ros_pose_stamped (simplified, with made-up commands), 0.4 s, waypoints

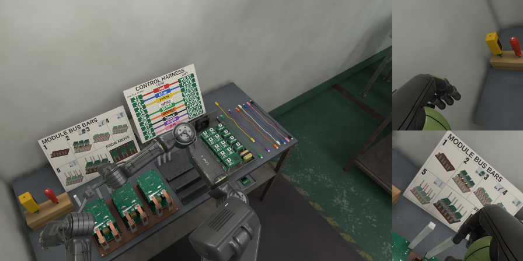R 565 -210 234, 6 -2 -100, 77 -63 6, 10, tips 15 28 125, 15 64 125, 6 43 74, -10 40 66, -21 39 59. L 537 80 381, 0 0 -100, -99 -14 0, 65, tips 15 -6 124, 21 -87 125, 4 -87 125, -13 -87 122, -28 -90 109. Base. Camera 92 278 1339, 13 -62 -78, -96 -27 5
right_pose: {position: {x: 0.5654, y: -0.2095, z: 0.2339}, orientation: {x: 0.902, y: 0.430, z: 0.024, w: 0.023}}
right_gripper: {position: 0.0104}
right_thumb: {thumb_x: 0.0152, thumb_y: 0.0282, thumb_z: 0.1246}
right_index: {index_x: 0.0154, index_y: 0.0638, index_z: 0.1251}
right_middle: {middle_x: 0.0061, middle_y: 0.0433, middle_z: 0.0740}
right_ring: {ring_x: -0.0097, ring_y: 0.0401, ring_z: 0.0662}
right_little: {little_x: -0.0212, little_y: 0.0393, little_z: 0.0593}
left_pose: {position: {x: 0.5371, y: 0.0800, z: 0.3811}, orientation: {x: -0.755, y: 0.656, z: 0.000, w: 0.000}}
left_gripper: {position: 0.0654}
left_thumb: {thumb_x: 0.0154, thumb_y: -0.0065, thumb_z: 0.1241}
left_index: {index_x: 0.0213, index_y: -0.0868, index_z: 0.1253}
left_middle: {middle_x: 0.0040, middle_y: -0.0870, middle_z: 0.1252}
left_ring: {ring_x: -0.0129, ring_y: -0.0870, ring_z: 0.1219}
left_little: {little_x: -0.0276, little_y: -0.0895, little_z: 0.1091}
base: {forward: 0.0000, left: 0.0000, turn_left: 0.000}

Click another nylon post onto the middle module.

right_pose: {position: {x: 0.5652, y: -0.2103, z: 0.2303}, orientation: {x: 0.902, y: 0.431, z: 0.015, w: 0.011}}
right_gripper: {position: 0.0129}
right_thumb: {thumb_x: 0.0156, thumb_y: 0.0269, thumb_z: 0.1242}
right_index: {index_x: 0.0143, index_y: 0.0692, index_z: 0.1261}
right_middle: {middle_x: 0.0059, middle_y: 0.0430, middle_z: 0.0737}
right_ring: {ring_x: -0.0098, ring_y: 0.0402, ring_z: 0.0659}
right_little: {little_x: -0.0210, little_y: 0.0394, little_z: 0.0593}
left_pose: {position: {x: 0.5384, y: 0.0793, z: 0.3806}, orientation: {x: -0.755, y: 0.656, z: 0.001, w: 0.000}}
left_gripper: {position: 0.0658}
left_thumb: {thumb_x: 0.0155, thumb_y: -0.0063, thumb_z: 0.1238}
left_index: {index_x: 0.0213, index_y: -0.0871, index_z: 0.1254}
left_middle: {middle_x: 0.0037, middle_y: -0.0872, middle_z: 0.1251}
left_ring: {ring_x: -0.0129, ring_y: -0.0871, ring_z: 0.1219}
left_little: {little_x: -0.0270, little_y: -0.0894, little_z: 0.1090}
base: {forward: 0.0000, left: 0.0001, turn_left: 0.001}
